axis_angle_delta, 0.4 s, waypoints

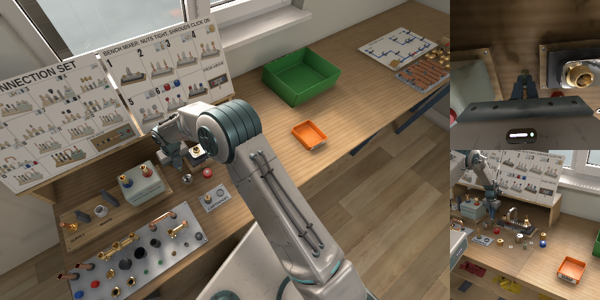R 148 606 42, 0 1 -100, 96 -28 -1, 7. Base. Head 41 58. Camera -25 196 797, 40 35 -85, 66 -75 0

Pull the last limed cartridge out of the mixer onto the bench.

position: 0.0 0.0 -0.1; rotation: -0.46 0.51 0.72 0.7; gripper: 2.6
base: 0.0 0.0 0.0
head: -0.1 0.0
